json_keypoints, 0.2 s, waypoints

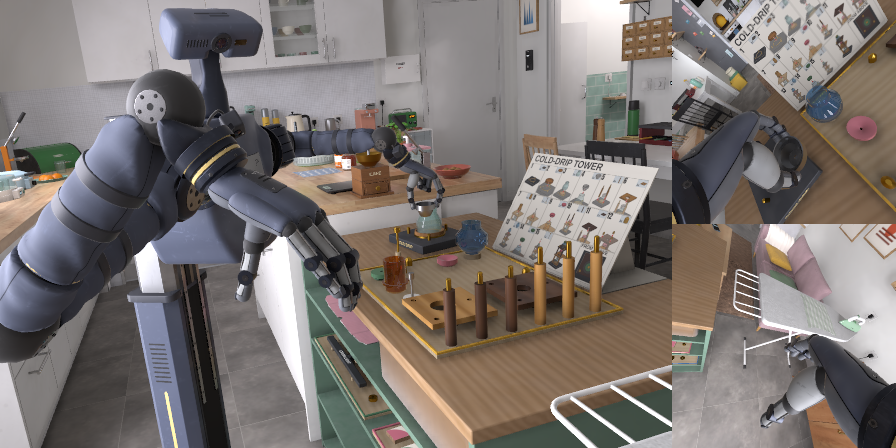R 374 -500 299, 0 0 -100, 100 0 0, 96, tips 15 -12 123, 21 106 124, 4 106 125, -13 107 122, -28 104 102. L 401 548 154, 1 0 -100, -94 -34 -1, 50, tips 15 -12 125, 24 -77 126, 6 -77 126, -10 -43 56, -22 -42 51. Base. Camera 564 -992 496, -27 93 -24, 96 25 -9
{"right": {"points": [374.2, -499.9, 419.2, 316.1, -499.9, 299.2, 432.1, -499.8, 299.2], "thumb": [14.9, -12.0, 123.1], "index": [21.1, 105.7, 124.2], "middle": [3.9, 106.3, 125.3], "ring": [-12.5, 106.7, 121.6], "little": [-28.2, 104.4, 102.2]}, "left": {"points": [399.7, 548.2, 273.6, 367.5, 536.5, 153.3, 433.9, 560.2, 153.9], "thumb": [15.1, -11.7, 124.5], "index": [23.7, -77.4, 125.9], "middle": [6.0, -76.9, 125.7], "ring": [-10.1, -43.1, 55.8], "little": [-21.8, -41.7, 51.3]}, "base": [0.0, 0.0, 0.000]}

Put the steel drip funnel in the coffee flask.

{"right": {"points": [374.2, -500.0, 419.1, 316.1, -500.0, 299.1, 432.1, -500.0, 299.1]}, "left": {"points": [398.7, 571.8, 279.5, 375.2, 558.6, 159.3, 424.2, 585.4, 159.7], "thumb": [16.1, -25.0, 123.6], "index": [22.9, -70.1, 125.1], "middle": [6.0, -70.7, 124.4], "ring": [-10.2, -43.4, 55.6], "little": [-21.1, -40.8, 52.1]}}
